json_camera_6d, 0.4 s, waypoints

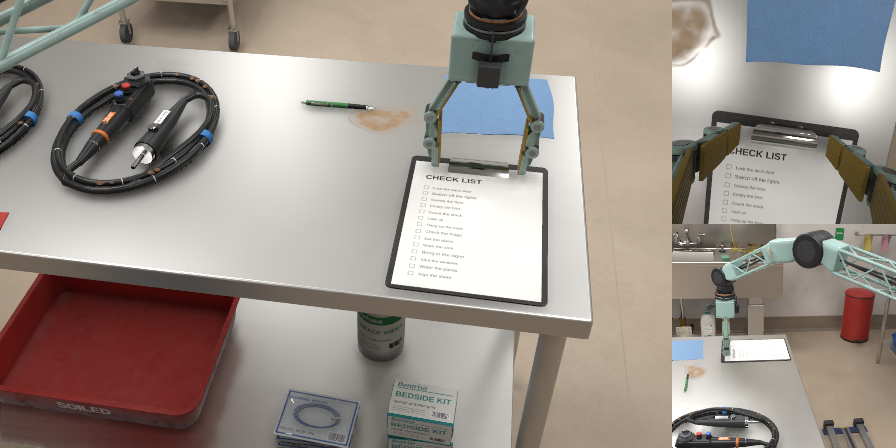R 236 -109 1318, 3 75 66, 98 11 -16, 128. Base. Camera 821, -3 -75 -66
{"arm": {"position": [0.236, -0.109, 1.318], "rotation": [0.194, -0.649, 0.735, 0.981, 0.108, -0.163], "gripper": 0.128}, "base": [0.000, 0.000, 0.000]}

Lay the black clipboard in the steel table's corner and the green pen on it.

{"arm": {"position": [0.220, -0.157, 1.294], "rotation": [0.342, -0.623, 0.704, 0.939, 0.208, -0.272], "gripper": 0.128}, "base": [0.000, 0.000, 0.000]}
